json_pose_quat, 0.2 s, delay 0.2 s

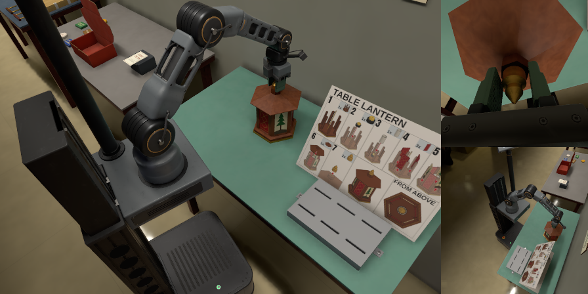R 572 101 1006, 0 0 -100, -1 -100 0, 37. Base. Camera -14 -669 1754, 26 62 -74, 86 -49 -11
{"arm": {"position": [0.572, 0.101, 1.006], "rotation": [0.002, 1.000, -0.007, -0.002], "gripper": 0.037}, "base": [0.000, 0.000, 0.000]}

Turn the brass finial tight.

{"arm": {"position": [0.571, 0.102, 1.006], "rotation": [0.002, 1.000, -0.010, -0.002], "gripper": 0.033}}
